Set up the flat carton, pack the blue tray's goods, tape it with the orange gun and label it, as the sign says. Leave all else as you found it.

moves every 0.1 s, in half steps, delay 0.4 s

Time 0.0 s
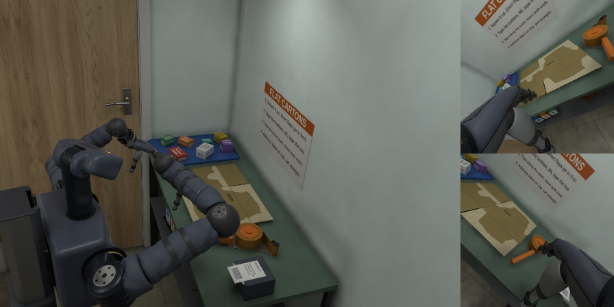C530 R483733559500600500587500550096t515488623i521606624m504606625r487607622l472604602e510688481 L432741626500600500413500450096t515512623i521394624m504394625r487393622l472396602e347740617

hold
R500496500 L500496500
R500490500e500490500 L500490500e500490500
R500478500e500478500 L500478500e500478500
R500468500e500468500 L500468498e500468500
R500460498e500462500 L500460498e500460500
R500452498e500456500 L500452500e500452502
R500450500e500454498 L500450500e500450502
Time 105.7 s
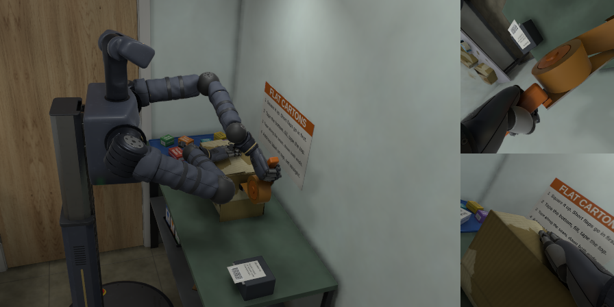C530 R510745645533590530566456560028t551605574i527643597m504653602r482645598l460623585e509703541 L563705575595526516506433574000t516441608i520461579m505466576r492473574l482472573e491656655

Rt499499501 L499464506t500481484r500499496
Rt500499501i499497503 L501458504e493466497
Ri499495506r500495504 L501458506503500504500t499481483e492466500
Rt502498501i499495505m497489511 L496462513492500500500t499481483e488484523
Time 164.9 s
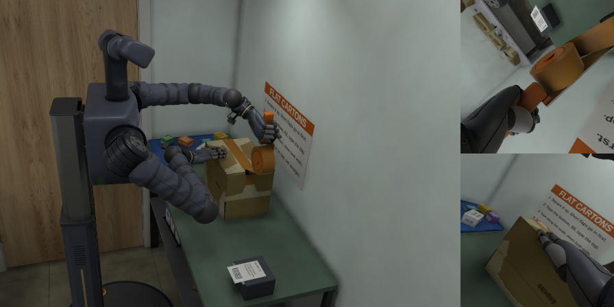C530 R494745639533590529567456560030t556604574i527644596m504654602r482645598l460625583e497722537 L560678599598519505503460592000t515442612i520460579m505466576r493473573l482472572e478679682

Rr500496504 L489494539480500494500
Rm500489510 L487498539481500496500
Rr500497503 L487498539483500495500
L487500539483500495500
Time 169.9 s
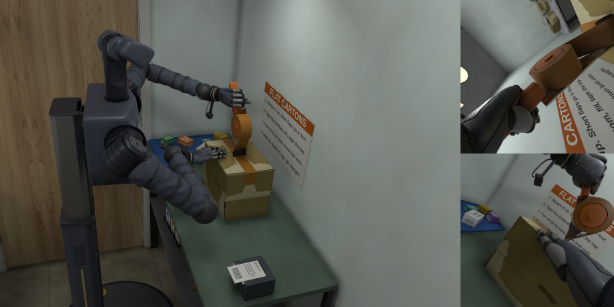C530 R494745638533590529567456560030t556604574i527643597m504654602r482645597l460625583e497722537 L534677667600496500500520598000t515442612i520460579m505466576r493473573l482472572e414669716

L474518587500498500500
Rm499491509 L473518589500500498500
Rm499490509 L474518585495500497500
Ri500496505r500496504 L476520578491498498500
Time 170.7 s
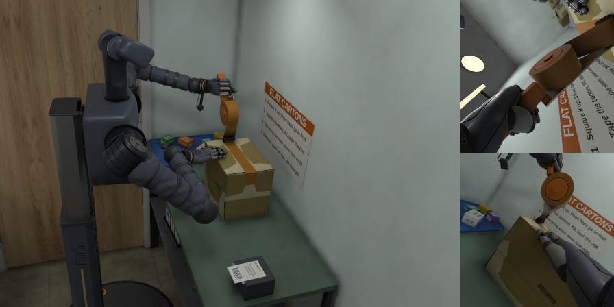C530 R494745638533590529567456560030t556604574i527644596m504653602r482645597l460625583e497722537 L521680702600492500502531595000t515442612i520460579m505466576r493473573l482472572e400668715

Rm500491510 L486530552467498488500
Ri500496504 L484546554465498486500
Rm500490510 L483558558463498487500e555526501
L483562558461500487500
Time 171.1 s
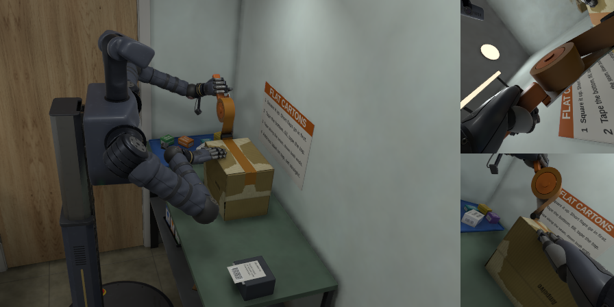C530 R494745639533590529567456560030t556604574i527644597m504653602r482645597l460625583e497722537 L517684714599485503505550587000t515443612i520460579m505466576r493473573l482472572e402669715

L484568554463500487500
Rr500496504 L487586547463498489500
L492570532472498491500
Rm500491509 L498534513
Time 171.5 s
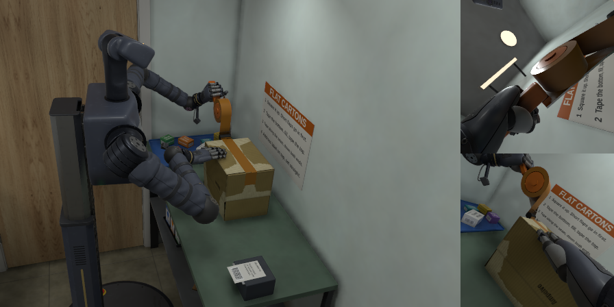C530 R494745639533590529567456560030t556604574i527643597m504653602r482645597l460625583e497722537 L512694726597477508511569572000t515443612i520460578m505466576r493473573l482472573e410674715

Rr501496505 L501504504494498499500
hold
hold
Rr500496504
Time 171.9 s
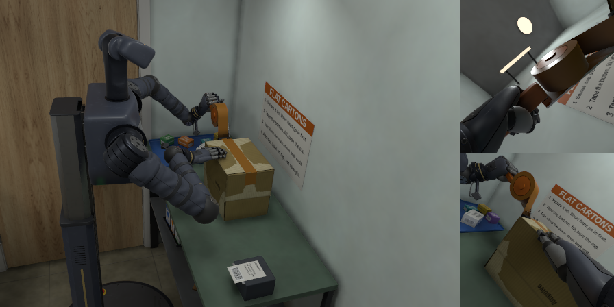C530 R494745639533590530567456559029t556604574i527643597m504653602r482644597l460625583e497722537 L509709735595471513517581556000t515443612i520460578m505466576r493473573l482472573e423686712

L504500499496500501500
L502500500e494508501
Le484512499
Rr500497504 Le482516500
Le483518497
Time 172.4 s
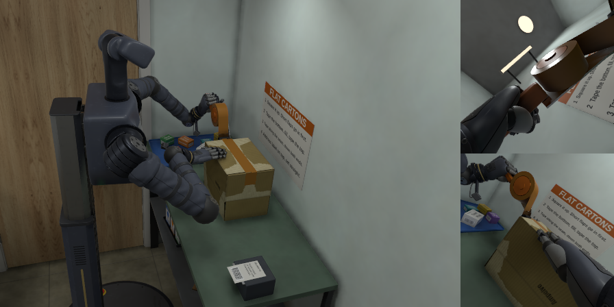C530 R494745639533590529567456559029t556604574i527643597m504653602r483645598l460625583e497722537 L509708735595471514517581556000t515443612i520460578m505466576r493473573l482471573e424687712

Le481520498
Le478526494
Rr500497503 Le479524496
Ri499497504r500497504 Le481524496
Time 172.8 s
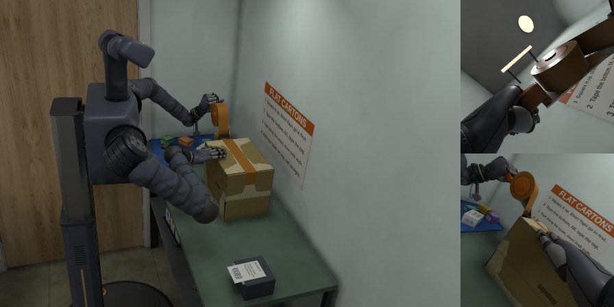C530 R494745639533590529567456559030t556604574i527643597m504653602r482645597l460625583e497722537 L509708735595471514517582555000t515443612i520460578m505466576r493473573l482471573e421689712

Rm500492509r500497503 L502500500496500501500e480524494
Le487520494
Ri500497503r501493507 L502500502e486524492
Rm500492508r501497503 Le486528491
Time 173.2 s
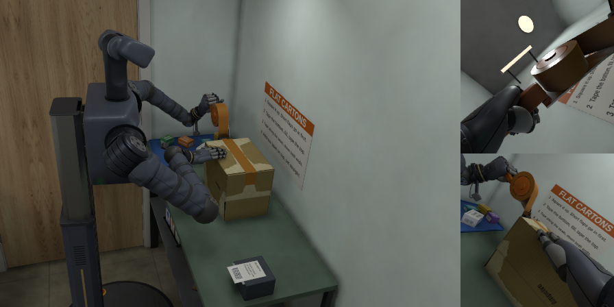C530 R494745639533590529567456559030t556604574i527643597m504653602r482645598l460625583e497722537 L509708735595471514517581556000t515443612i520460578m505466576r493473573l482471573e418693711

Rm500491509 Le488526490
Ri500497503r500498502 Le488524490
Rm500492508r500498501 Le489528488
Rr500498501 Le489530486
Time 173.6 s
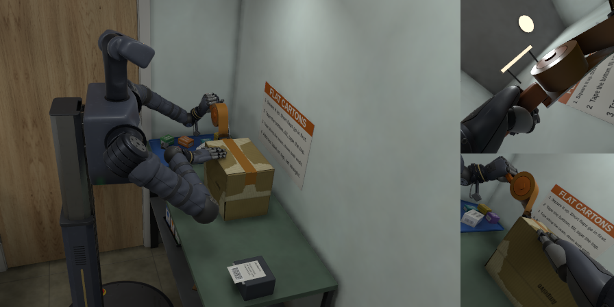C530 R494745639533590529567456559030t556604574i526644597m504653602r482644598l460625583e497722537 L509709735595471514517582555000t515443612i520460578m505466576r493473573l482471573e414698709

Rm500493507r500498501 Le491530485
Rr500498500 Le493532483
Le494534481
Rr500498499 Le498536478
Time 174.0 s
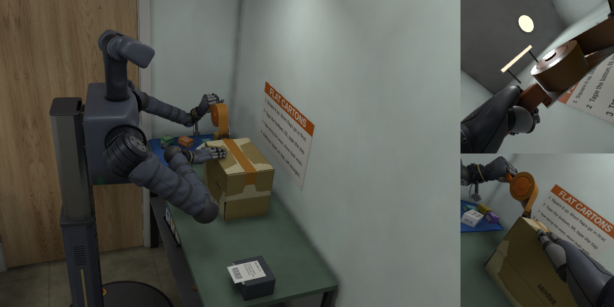C530 R494744639533590529567456559029t556604574i527643597m504653603r482644599l460625583e497722537 L510709735595471514517582555000t515443612i520460578m505466576r493473573l482471573e412704707

Ri500497504r500497501 Le499536476
Rm500491509r500501498 Le501536475
Rr500498502 Le504534477
Rr500498503 Le507534474
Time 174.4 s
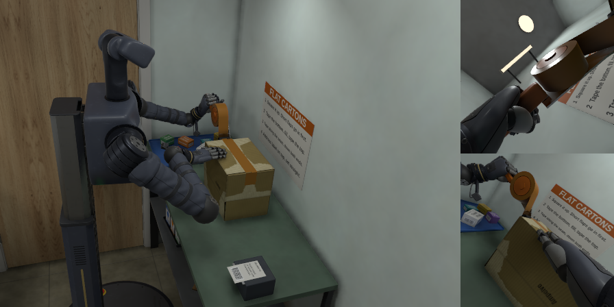C530 R494745639533590529567456559030t556604574i527644596m504654601r482645597l460625583e497722537 L510709735595471514517582555000t515443612i520460578m505466576r493473573l482471573e410711703

Ri500496504 Le513536471
Rm500490510r500498504
Ri500496504 Le504512489
Ri500495505r500497504
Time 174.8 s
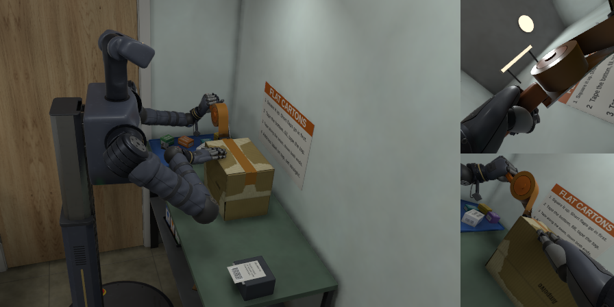C530 R494745639532590529567456560031t556604574i527645595m504655600r482645594l460625583e497722537 L509709735595471514517582555000t515443612i520460578m505466576r493473573l482471573e411718698

Rm500490510r500499502
Ri500495505r500498503
Ri500495506
Rm500490510r500497504 L503498495496498499500
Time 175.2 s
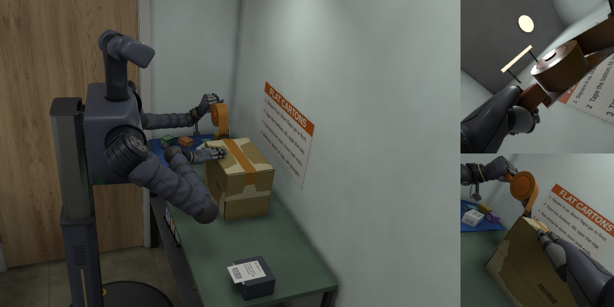C530 R494745639533590529567456560030t556604574i527644596m504654601r482645596l460625583e497722537 L509709735595471514517582555000t515443612i520460578m505466576r493473573l482471573e413723693

Ri500494507 L506498487493498497500
Ri500495506 L507500484489498498500
Rm500490510 L506500491487498496500
L505500493487500496500
Ri500496505m501490511 L506500491487500496500
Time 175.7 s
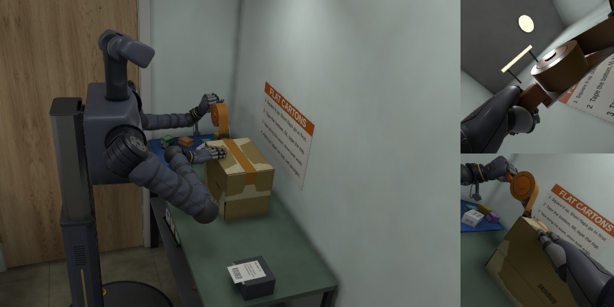C530 R494745639533590529567456559030t556604574i527644596m504654601r482645597l460625583e497722537 L510708735595471514517582555000t515443612i520460578m505466576r493473573l482471573e413723693

Ri501495505r501497503
Ri501494506
Ri501493507m501491509
Ri501495505r501497503
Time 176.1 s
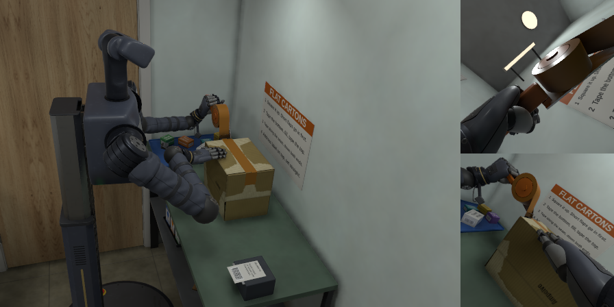C530 R494745639533590529567456559030t556604574i526644597m504653602r482645597l460625583e497722537 L510708733594469517519584550000t515443612i520460578m505466576r492472573l481471573e412726690

L505502495
Rm501491509 L505510495492498500500
Rm501490509 L505524495
L505532495
L505532495
